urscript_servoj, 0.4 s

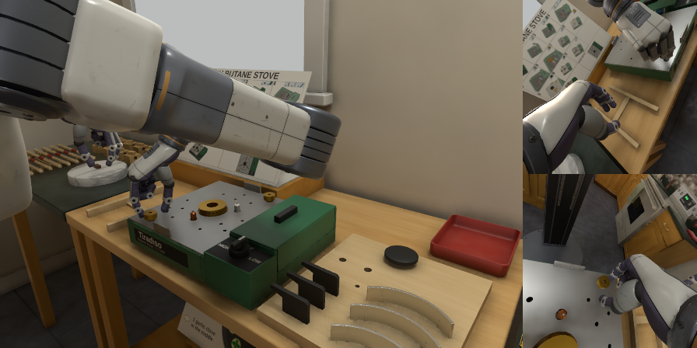R joints 63 25 -77 93 102 -83 -76, 416 -9 864, 0 0 -100, -77 64 0, 17, tips 15 26 125, 15 72 126, 6 43 74, -10 40 66, -22 39 60. L joints 93 66 -105 122 78 -42 10, 472 187 932, 0 0 -100, -64 77 0, 24, tips 15 -27 124, 24 -67 126, 6 -67 125, -10 -41 66, -21 -39 59. Torso joints 690. Base. Camera -119 -509 1186, 85 40 -34, 41 -91 -3
servoj([1.1079, 0.4280, -1.3439, 1.6271, 1.7777, -1.4454, -1.3325]) # right
rq_move(211) # right
set_thumb([0.015, 0.026, 0.125]) # right
set_index([0.015, 0.072, 0.126]) # right
set_middle([0.006, 0.043, 0.074]) # right
set_ring([-0.010, 0.040, 0.066]) # right
set_little([-0.022, 0.039, 0.060]) # right
servoj([1.6192, 1.1447, -1.8413, 2.1239, 1.3657, -0.7295, 0.1678]) # left
rq_move(190) # left
set_thumb([0.015, -0.027, 0.124]) # left
set_index([0.024, -0.067, 0.126]) # left
set_middle([0.006, -0.067, 0.125]) # left
set_ring([-0.010, -0.041, 0.066]) # left
set_little([-0.021, -0.039, 0.059]) # left
set_torso([0.690])
set_base([0.000, 0.000, 0.0000])

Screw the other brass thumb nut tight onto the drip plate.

servoj([1.0908, 0.4458, -1.3464, 1.6907, 1.7565, -1.4274, -1.2897]) # right
rq_move(216) # right
set_index([0.015, 0.067, 0.125]) # right
set_little([-0.021, 0.039, 0.059]) # right
servoj([1.6181, 1.1455, -1.8417, 2.1198, 1.3708, -0.7267, 0.1609]) # left
set_index([0.024, -0.067, 0.125]) # left
set_little([-0.021, -0.040, 0.059]) # left
set_base([0.000, 0.000, -0.0005])
